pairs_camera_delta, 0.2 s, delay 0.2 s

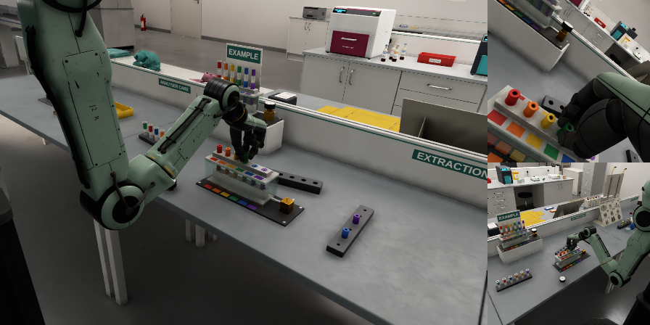R 3 -24 1035, -2 85 53, 61 -41 68, 4, tips 19 45 148, 31 66 150, 7 69 149, -13 52 67. Base. Camera 587, 5 -89 -45

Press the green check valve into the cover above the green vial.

position x=-1 y=+18 z=+8 rotation rx=-0.4 ry=-0.1 rz=+0.3 grip=-4 thumb thumb_x=+3 thumb_y=+19 thumb_z=-7 index index_x=-2 index_y=-9 index_z=-3 middle middle_x=+0 middle_y=-9 middle_z=-4 ring ring_x=+0 ring_y=+0 ring_z=+0 | base forward=+0 left=+0 turn_left=+0.0
